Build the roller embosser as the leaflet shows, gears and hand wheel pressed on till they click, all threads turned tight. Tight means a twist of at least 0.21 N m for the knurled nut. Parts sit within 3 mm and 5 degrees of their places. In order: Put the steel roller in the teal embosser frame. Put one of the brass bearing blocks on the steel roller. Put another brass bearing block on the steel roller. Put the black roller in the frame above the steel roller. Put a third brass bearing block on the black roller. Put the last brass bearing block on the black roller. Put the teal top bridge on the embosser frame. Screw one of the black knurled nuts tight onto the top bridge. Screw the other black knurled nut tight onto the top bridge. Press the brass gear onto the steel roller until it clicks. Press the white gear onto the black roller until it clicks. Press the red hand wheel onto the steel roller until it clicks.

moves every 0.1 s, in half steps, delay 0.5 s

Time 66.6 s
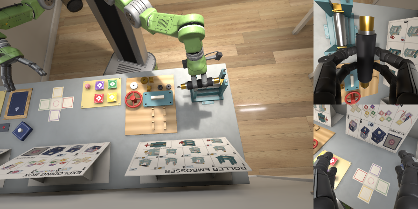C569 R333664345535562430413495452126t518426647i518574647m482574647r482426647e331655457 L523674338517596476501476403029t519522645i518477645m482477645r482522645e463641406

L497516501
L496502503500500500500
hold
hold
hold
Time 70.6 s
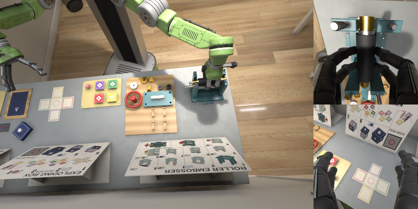C569 R333664345535562430413495452126t518426647i518574647m482574647r482426647e331655458 L536699350500600500504500400029t519522645i518477645m482477645r482522645e477637400

Lt500503500i500498500m500497500r500503500
Lm500498500r500502500
Lt500502500i500497500m500498500r500503500
Lt500502501m500498501r500503501
L499496502t500502501i500497501r500503501
L499480502t500502501m500498500
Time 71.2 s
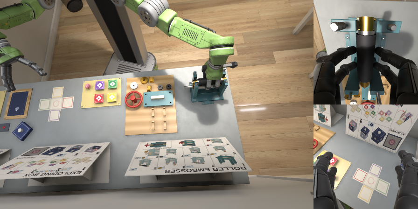C569 R333664345535562430413495452126t518426647i518574647m482574647r482426647e331655458 L536699350500600500504500400035t519525645i518474646m482474646r482525646e477637400

L498458504m500499500
L496432503r500501500
L496416503t500501500
L497408501
L497414501
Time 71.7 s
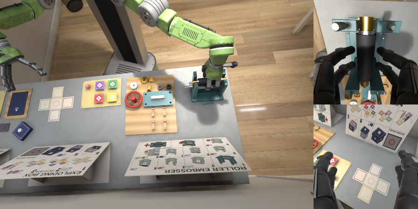C569 R333664345535562430413495452126t518426647i518574647m482574647r482426647e331655458 L536699350500600500504500400043t519529646i518470646m482470647r482530646e477637400

L499432502
L499452502
L499474502
hold
hold
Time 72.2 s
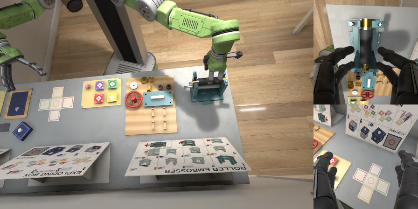C569 R333664345535562430413495452126t518426647i518574647m482574647r482426647e331655458 L536682350500600499504499400045t519531646i518469647m482469647r482530647e477629400

B500501500
B494507500
B484519501
B475529501
B472533501
B476529501
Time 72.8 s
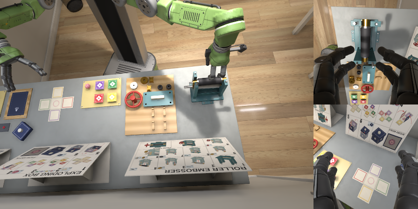C569 R333664345535562430413495452126t518426647i518574647m482574647r482426647e331655458 L536672350500600500504500400046t519531646i518469647m482469647r482531647e478623399

L502500501499498502500 B485518501
hold
hold
hold
hold
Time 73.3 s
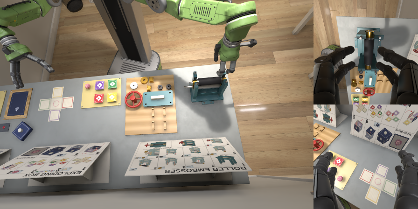C569 R345664350536562430413495452126t518426647i518574647m482574647r482426647e343655463 L548672355500600500505500400046t519531646i518469647m482469647r482531647e490623405

hold
hold
hold
hold
hold
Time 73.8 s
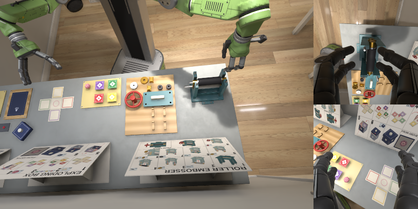C569 R349664352536562430413496452126t518426647i518574647m482574647r482426647e349655464 L552671357500600500506500400046t519531646i518469647m482469647r482531647e495623407

hold
L478498500496492498500t500497500i500504500m500503500r500497500
L463502497490482497500t500496500i500505500m500505500r500495500
R504496504 L438506494485472495500t500496500i500505500m500505500r500495500
L416504490479464492500t500496500i500505500m500505500r500495500
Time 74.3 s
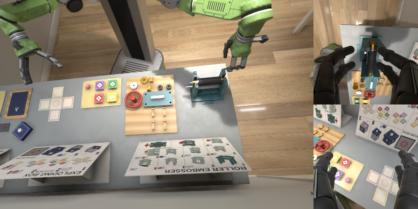C569 R352663352535562430413495451126t518426647i518574647m482574647r482426647e349655464 L555672358499600500506500400046t519531646i518469647m482469647r482531647e496623407

L392506484476456490500t500498500i500501500m500501500r500499500
L377506482475450492500t500491498i500513496m500513496r500487496
L372510484477446497500t500499500i500501500m500502500r500498500
L375514487480444504500t500494499i500510498m500509498r500491498
L377518491485442513500t500502501i500496502m500495502r500505502
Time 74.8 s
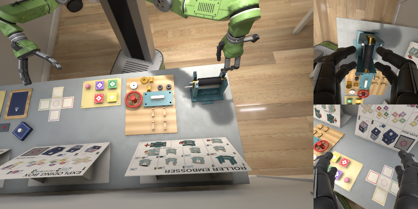C569 R351664352535562430413495451126t518426647i518574647m482574647r482426647e349655464 L547672356502600494517493402038t519527646i518474647m482474647r482527647e490629410

L381520497488442519500i500496501
L383522502494444521500
L385522508498444521500
L390524515505444521500
L395526522514444521500
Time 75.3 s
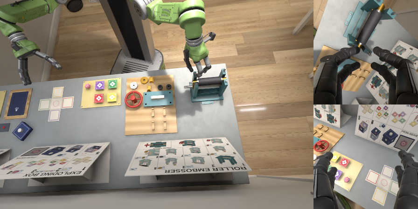C569 R351664352536562430413495452126t518426647i518574647m482574647r482426647e349654464 L517674351515596477556472422024t519521646i518481646m482481645r482519645e467649421

L401530529521446521500
L406538536523448520500
L419560551519456516500
L434578566513468513500
L457584568507482508500
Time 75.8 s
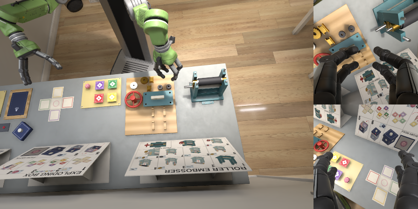C569 R351663352535562430413495451126t518426647i518574647m482574647r482426647e349654464 L487680352512597479590481462029t519523646i518477647m482477647r482523647e455656428

L476576562502492505500
L489558546499498502500
L495542533
L498522517
hold
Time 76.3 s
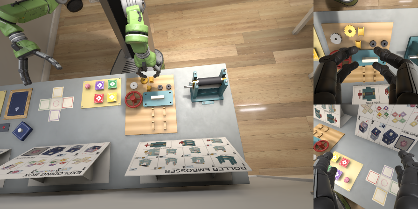C569 R351664352536562430413495451126t518426647i518574647m482574647r482426647e349654464 L465693363502600497600498500029t519523646i518477647m482477647r482523647e450659435

hold
L499498502
hold
hold
hold
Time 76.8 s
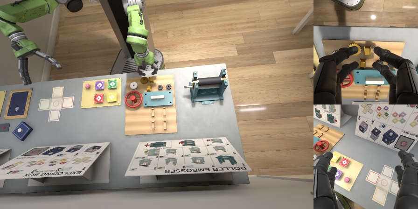C569 R351663352536562430413495451126t518426647i518574647m482574647r482426647e349654464 L461707374501600498600499504029t519523646i518477647m482477647r482523647e447668447

hold
L501500503
L504500502
L504500502
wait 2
L507516504
L512534504502500501500
L513550504504500502500
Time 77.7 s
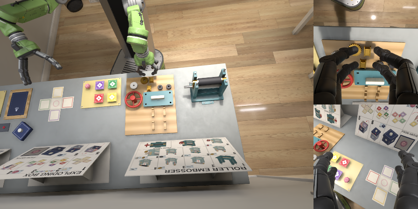C569 R351663352536562430413495451126t518426647i518574647m482574647r482426647e349654464 L461707374501600498600499504029t519523646i518477647m482477647r482523647e447668447

L512554504
L507548504
L505534503
L508518502
L514506503
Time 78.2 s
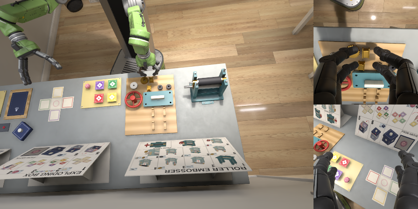C569 R351663352536562430413495451126t518426647i518574647m482574647r482426647e349654464 L463709374501600498600500504029t519523646i518477647m482477647r482523647e447669447

L516500503
L514500503m500501500
L506502501
L497504501m500502500
L493510501
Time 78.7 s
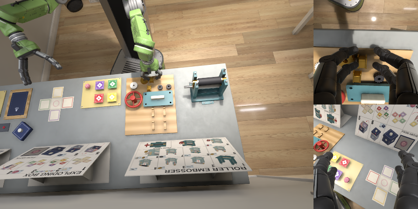C569 R351663352536562430413495451126t518426647i518574647m482574647r482426647e349654464 L465721374500600500600500504029t519523646i518477647m482476647r482523647e447673448

L495512502
L497508501
hold
Lm500499500
hold
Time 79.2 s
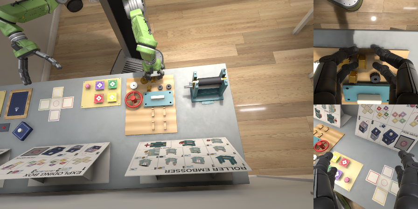C569 R351663352536562430413495451126t518426647i518574647m482574647r482426647e349654464 L467721374500600500600500504029t519523646i518477647m482476647r482523647e447673447

Lm500509500r500491500
Lm500517495r500483495
Lm500518493r500483494
Lm500518492r500482492
Lm500518492
hold
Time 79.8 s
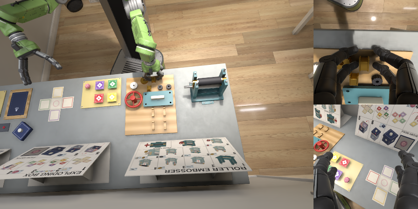C569 R351663352536562430413495451126t518426647i518574647m482574647r482426647e349654464 L467723374500600500600500504029t519523646i518477647m482477647r482523647e447673448

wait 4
L499480502
L499458502
L502432501
L503416495
L512406470498502499500
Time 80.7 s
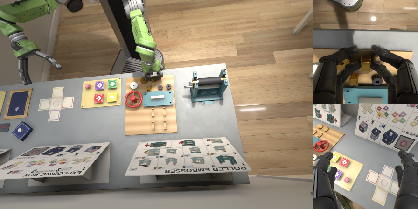C569 R351663352536562430413495451126t518426647i518574647m482574647r482426647e349654464 L466723374500600500600500504029t519523646i518477647m482484646r482517646e447673448

L527408446496502498500
L553414437487500494500
L577424444477498488500
L594430455473498487500
L602434466474500485500
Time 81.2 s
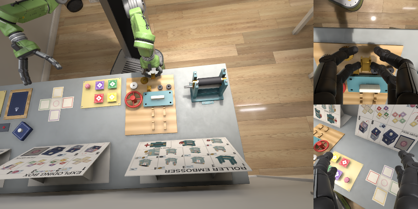C569 R351663352536562430413495451126t518426647i518574647m482574647r482426647e349654464 L467711374500600499600500504029t519523646i518477647m482484646r482517646e448670446

L608440475483500489500
L612444482
L614450485504498500500
L612460491516498503500
L592492494522498509500
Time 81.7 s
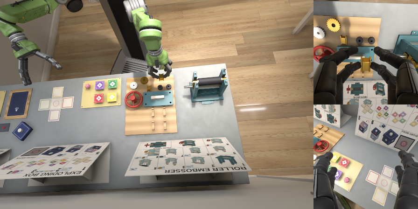C569 R351664352536562430413495451126t518426647i518574647m482574647r482426647e349654464 L482690359506599486600494504029t519523646i518477647m482484646r482517646e453663432

L563524498525500512500
L530540502522500511500
L508534502514500507500
L496522503
hold
